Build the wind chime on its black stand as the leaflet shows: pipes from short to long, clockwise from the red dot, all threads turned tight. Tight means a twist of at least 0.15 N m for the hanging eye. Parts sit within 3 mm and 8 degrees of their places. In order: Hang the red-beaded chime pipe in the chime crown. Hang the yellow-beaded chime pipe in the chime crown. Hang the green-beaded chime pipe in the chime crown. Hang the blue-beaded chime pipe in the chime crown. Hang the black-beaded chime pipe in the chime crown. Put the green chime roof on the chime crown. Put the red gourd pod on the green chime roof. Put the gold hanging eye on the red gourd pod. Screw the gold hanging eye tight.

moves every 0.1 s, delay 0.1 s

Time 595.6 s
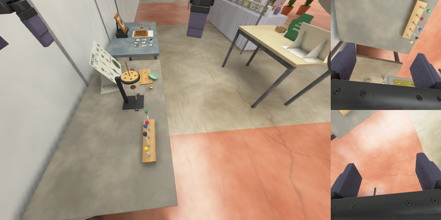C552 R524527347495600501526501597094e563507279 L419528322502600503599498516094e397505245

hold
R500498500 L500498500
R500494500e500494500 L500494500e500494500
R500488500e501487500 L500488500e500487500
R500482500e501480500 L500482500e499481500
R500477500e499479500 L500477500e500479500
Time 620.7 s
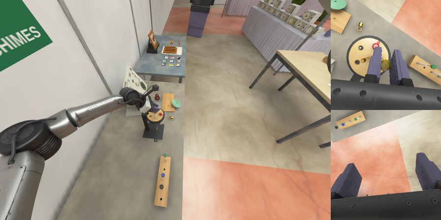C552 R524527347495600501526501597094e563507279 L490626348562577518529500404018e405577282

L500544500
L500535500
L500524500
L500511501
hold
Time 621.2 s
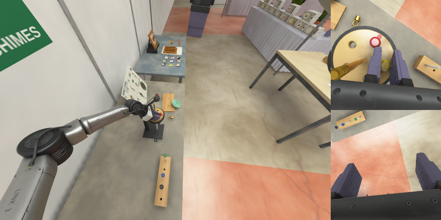C552 R524527347495600501526501597094e563507279 L490644348562576518529500404018e407588281

hold
hold
L500500500500500500510
L500500500500500500507
hold
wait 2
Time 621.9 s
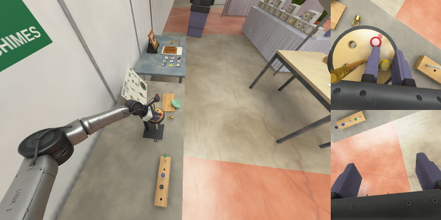C552 R524527347495600501526501597094e563507279 L490644348562577518529500404025e408589281

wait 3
L489489496
L478478492500500500511
L476475485500498501500
L487484477499496502500
L504498467498493502500e486479495
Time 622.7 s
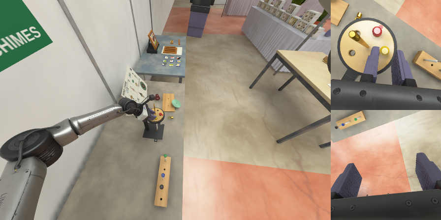C552 R524527347495600501526501597094e563507278 L483637345561577519530500404025e400584278

L515511461498490503500e496481500
L521517458498489504500
L523518457497489504500
L523517457497490503500
L522517457497489503500
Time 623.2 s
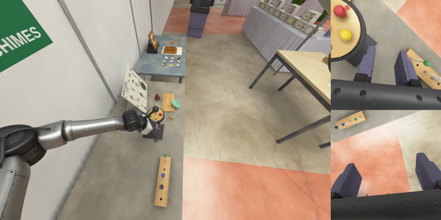C552 R524528347495600501526501597094e563507279 L490642326553581526545500411036e397576278

L521518458498489504500
L522517458498489504500
L523517458498489504500e519528505
L521516460498490503500e521525505
L513510474499493502500
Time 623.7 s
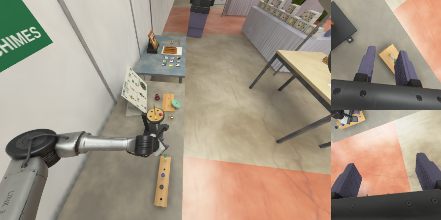C552 R524528347495600501526501597094e563507279 L501650304542585532561500421036e404588280

L505504490499497501500
hold
hold
hold
hold
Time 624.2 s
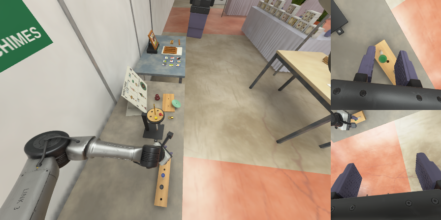C552 R524528347495600501526501597094e563507279 L504653297538586533566500425036e408592281

L499517500
L500533500
L500535499
L500523500e503511498
L499511501e502504500
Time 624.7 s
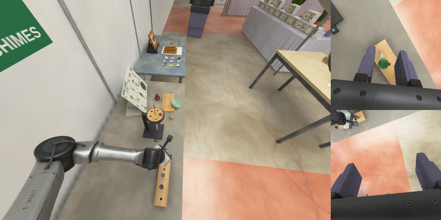C552 R524528347495600501526501597094e563507279 L504664298538586533566500424036e408599279

hold
hold
L500500499500500500473
L500500500
hold
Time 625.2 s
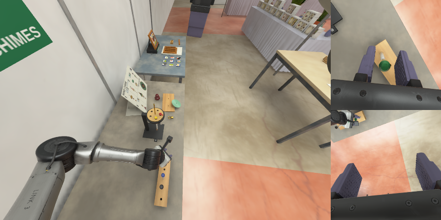C552 R524527347495600501526501597094e563507279 L504665298538586533565500424036e409599279

hold
hold
hold
hold
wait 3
L500487500
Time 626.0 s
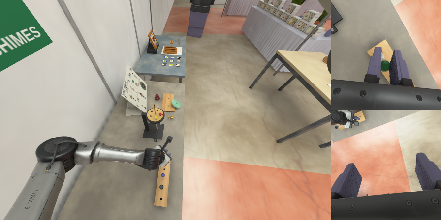C552 R524527347495600501526501597094e563507279 L504665298538586533565500424018e409599279

L500473500
L500463501
L499460502e496472506
L496457510e495464506
L492455520500501500500
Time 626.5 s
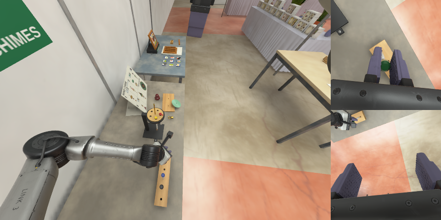C552 R524527347495600501526501597094e563507279 L504650298538586533566500424018e407591281

L488456530
L485459535500502500500
L484461537
L484461538500501500500
Re499500500 L485461537500501500500e494472497
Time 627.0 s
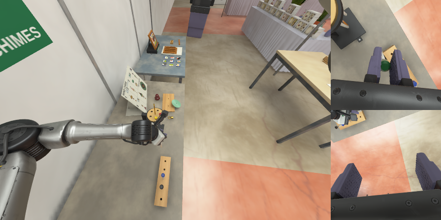C552 R524527347495600501526501597094e563507279 L497629314539586532564500423018e402574280

L485461537500502500500e496473497
L484461538
L484462538501501500500
L484463539501501500500
L483467540500502500500
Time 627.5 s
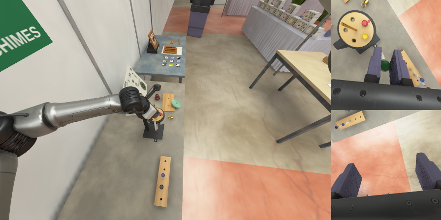C552 R524527347495600501526501597094e563507278 L489609333540586531562500421018e400562279

L482474543500502500500
L481485544
L486502533
L492514519
L497514507
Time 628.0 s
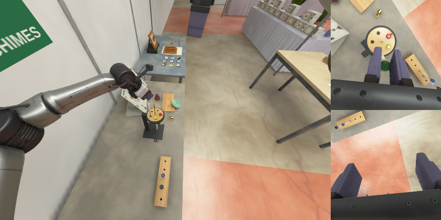C552 R524527347495600501526500597094e563507278 L481601353541586530560500420018e404561281

L499506502
L500500501
hold
L500500500500501500500
hold
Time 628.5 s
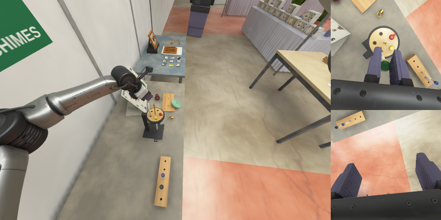C552 R524527347495600501526501597094e563507278 L480604354540586531560500420018e404563282

L500500500
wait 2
L500503499
L500507498
L500511499
L500514500
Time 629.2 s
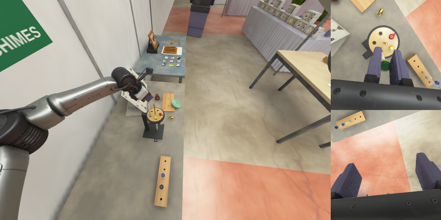C552 R524527347495600501526501597094e563507278 L480606354540586530559500420018e404564282

L500523500
L500533500
L500539500e501516501
L500541500
L500541500
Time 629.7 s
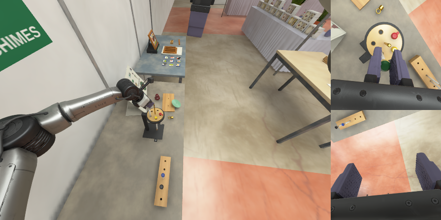C552 R524527347495600501526501597094e563507278 L480620354541586530559500420018e404570282

L500541500
L500539500
L499537500
L499530500
L500521500
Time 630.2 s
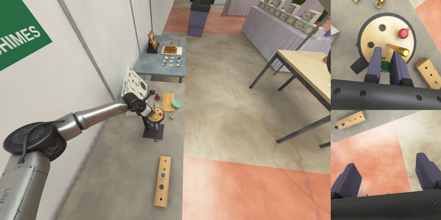C552 R524527347495600501526501597094e563507278 L480640354541586530559500420018e407580282

L500510500
L500503500
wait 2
L500500500500500500510
L500500500500500500508
hold
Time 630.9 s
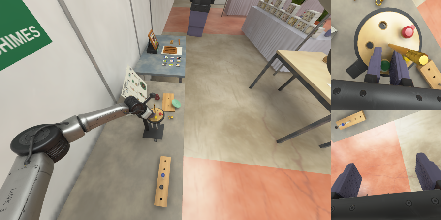C552 R524527347495600501526501597094e563507278 L480644354540586530559500420018e407584282

hold
hold
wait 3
L494491488500501499511
L490483475500503499500
L495487461500507498500
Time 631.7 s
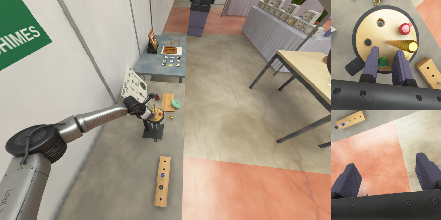C552 R524527347495600501526500597094e563507278 L479642351541586530559500419026e405583281

L509499451501511498500
L518506446501513497500e483502489
L519507446501513497500e487502491
L517506447500513497500e488504491
L518507446500513497500e490507492
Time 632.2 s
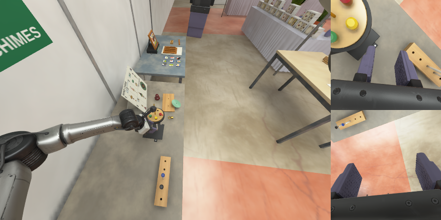C552 R524527347495600501526500597094e563507278 L484642326550584523542500409037e394582275

L518506446501513496500e492507493
L517506446501513496500
L517506446500513497500
L517506446500512497500
L518506446501512497500e501512498
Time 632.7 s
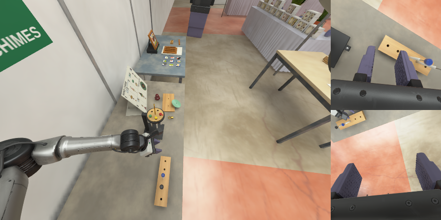C552 R524527347495600501526501597094e563507278 L493645298558580511520499402037e390586272

L517506446501513497500
L517506447500513497500
L516506450500512497500
L510504467500508498500
L504501487
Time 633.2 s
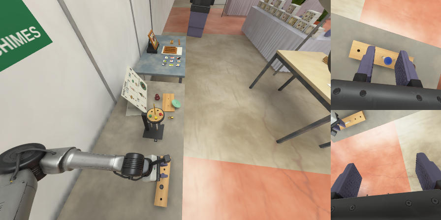C552 R524527347495600501526501597094e563507278 L501648271564577499499500400037e392594270

hold
hold
hold
hold
hold
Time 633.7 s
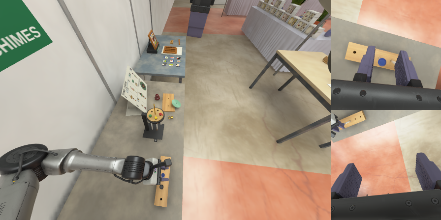C552 R524527347495600501526501597094e563507278 L502648270564577499498500400037e392595270

hold
hold
hold
hold
hold
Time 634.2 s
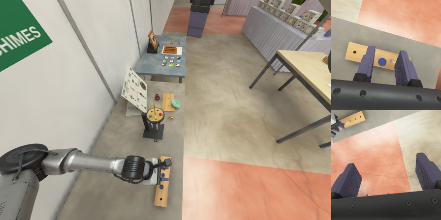C552 R524527347495600501526501597094e563507278 L502648270564577499498500400037e392595270

hold
hold
L500503500
L500518500e502509498
L500532500e504517496
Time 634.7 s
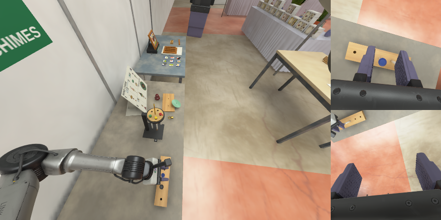C552 R524527347495600501526501597094e563507278 L502649270564577499498500400037e392596270

L500532500e504517496
L500523500e503512497
L499512500
hold
hold
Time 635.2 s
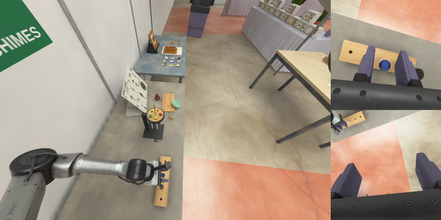C552 R524527347495600501526501597094e563507278 L502661270564577498498500400037e394602269

L500499500500500500473
hold
hold
hold
hold
hold
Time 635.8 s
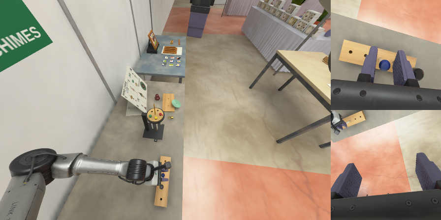C552 R524527347495600501526501597094e563507278 L502661270564577498498500400025e394602269

hold
hold
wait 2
L500487500
L500473500
L500461501
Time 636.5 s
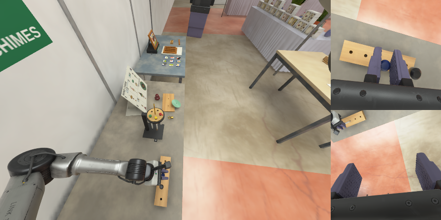C552 R524527347495600501526501597094e563507279 L502657270564577499498500400018e394601269

L499458503e495472507
L495457515500497500500e492467505
L489459530500493500500e489466501
L485463542500490500500e487467498
L483467546500489500500e487470496
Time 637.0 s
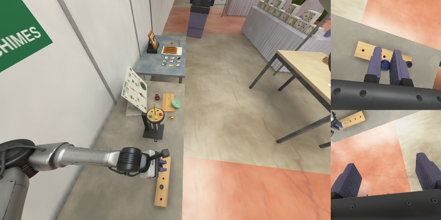C552 R524527347495600501526501597094e563507278 L499637278564577503504500400018e390587271

L483469548500489500500e488475495
L482469548501489500500e491479495
L482469548501489500500e493480496
L482469548500489500500e496480498
L483469548500489500500e498482500
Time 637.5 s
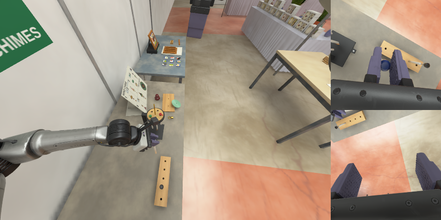C552 R524528347495600501526501597094e563507278 L490621303562577515524500403018e385575269

L482469548500489500500e500484500
L482469547501489500500e503485502
L482469548500488500500e504486503
L484470549500488500500e508486506
L486472551500487500500
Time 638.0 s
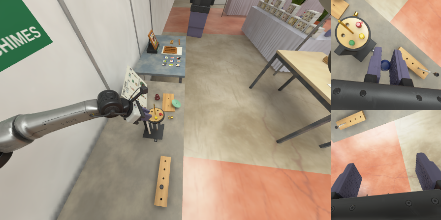C552 R524527347495600501526501597094e563507278 L481605328558577527543499410018e385566270

L491476552501488500500
L496480554501488500500
L505487556501488500500
L511496554500489500500
L512510540500492500500
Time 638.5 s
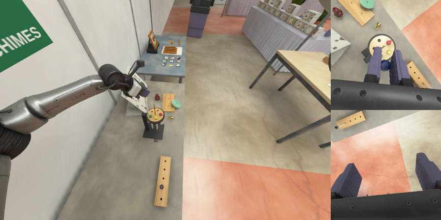C552 R524528347495600501526501597094e563507278 L479594355551577538560499420018e396562277

L508518523501495501500
L503515509
hold
hold
L500501500
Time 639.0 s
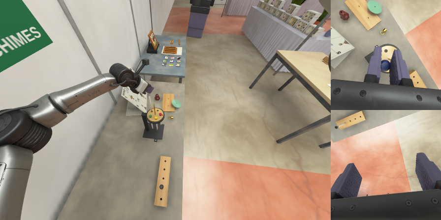C552 R524528347495600501526501597094e563507278 L482599364548577542565500424018e406564282

hold
hold
hold
L501503499
L501506498
L500510498
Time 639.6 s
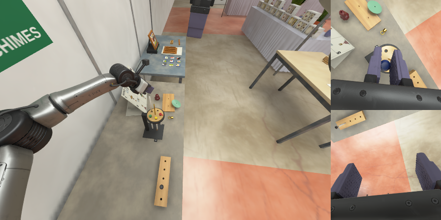C552 R524528347495600501526501597094e563507278 L482600364548577542565500424018e406564282

L500514499
L500526500
L500538500e501516501
L499545500e501520500
L499544500e502523500
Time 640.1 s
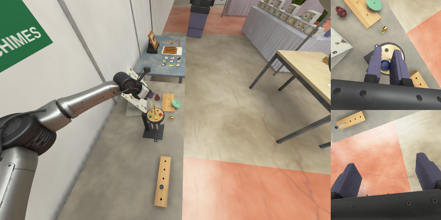C552 R524528347495600501526501597094e563507278 L482611363548577542565500424018e406570283

L499544500e503523500
L500545500e505524500
L500544501e506524500
L500542501e507523500
L500534500e506518500
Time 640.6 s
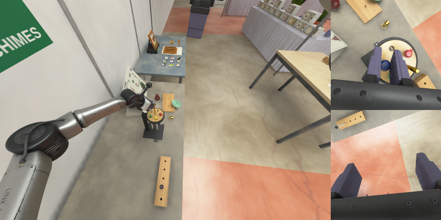C552 R524528347495600501526501597094e563507278 L482634364549577542565500424018e408582283

L499523500
L499511500
hold
hold
hold
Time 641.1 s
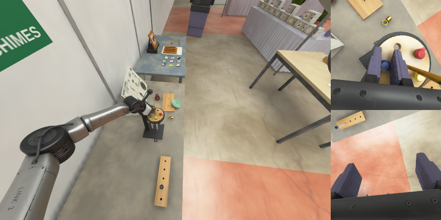C552 R524527347495600501526501597094e563507278 L481644364548577542565500424018e410587283

L500500500500500500510
L500500500500500500507
hold
hold
hold
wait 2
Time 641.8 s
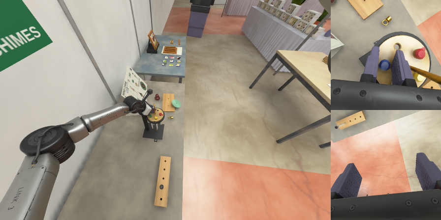C552 R524527347495600501526501597094e563507278 L481644364548577542565500424025e410587283

hold
R496516488500497502460 L492490493
R492532476499494505460 L484479486
R489542467499493507460 L474475483500499500500
R488543466499492508500 L470480483499498500500
R488543466499492508460e535501493 L461490487498496501500
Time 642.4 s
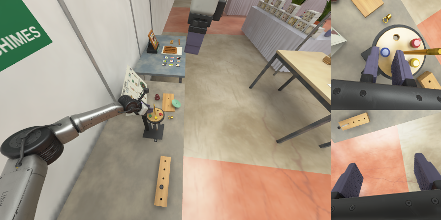C552 R521538339490599500520502598084e575505275 L476637359548577542566501424025e402582280

R488544465499492508461e529503495 L454502491497495502500
R488544465499492507500 L449510494497494502500
R489544465499492507500 L448511494497493502500
R489543466499492508500 L448510495497493503500
R489544466498492508500 L448510495497493503500
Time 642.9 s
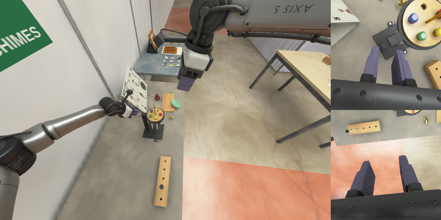C552 R515560322478597496505505600039e590508273 L453638354542580544572499431025e387580270

R489544466498491507500e512513506 L449510495497493502500e481498483
R488544466499491507500e508512506 L449510494497492502500
R489543466499492507500e506513508 L449509494497492503500
R490543466499493507500e505516511 L450511494497493503500
R489543466499492507500e501516512 L465507496498495502500
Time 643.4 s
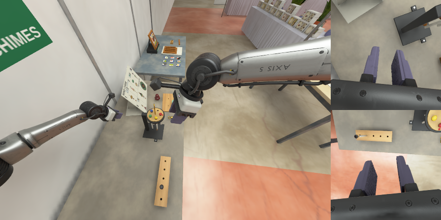C552 R509583304466594490490506599036e596514276 L426643352533584544581499441025e377580261

R489544466499492508500e497517513 L485503499
R489543466499492508500e493517514
R490543466499492507500e488516516
R489543466499492507500e483516517 L500500500
R489543466499492507500e477516517
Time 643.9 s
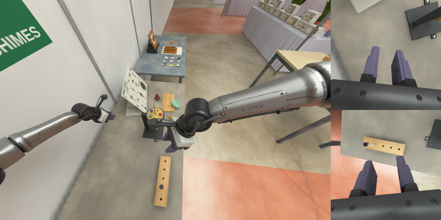C552 R503605287456588484475506597036e593523284 L417644351529585544583500445025e375580258

R489543466499492507500e470514517
R489542466499492507500e460510516
R490540468499493507500
R491537470499493506500
R492534472499493506500e443507507
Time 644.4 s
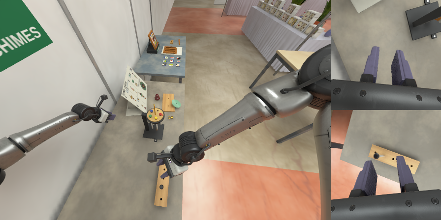C552 R498627269448582476461503592036e575528292 L417645351529585544583500445025e375580258

R492532474499494505500e463525511
R493532475500495505500e480538515
R495524482500496504500e489533511
R497512491e497517506
hold
